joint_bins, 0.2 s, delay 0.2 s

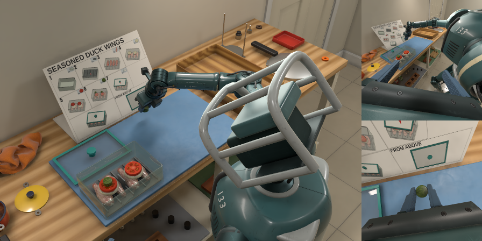R joints 72 60 -73 79 -119 68 45, 598 -451 937, 43 -19 -88, -39 -92 0, 29. L joints -12 59 59 137 -38 85 -43, 236 238 1191, 19 -90 -39, -97 -10 -24, 110. Torso joints 404. Base. Camera -9 576 1921, 30 -68 -66, -91 -41 0

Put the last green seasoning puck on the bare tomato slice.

132 128 130 156 128 142 138 65 128 128 128 128 128 128 128 255 128 128 128 128
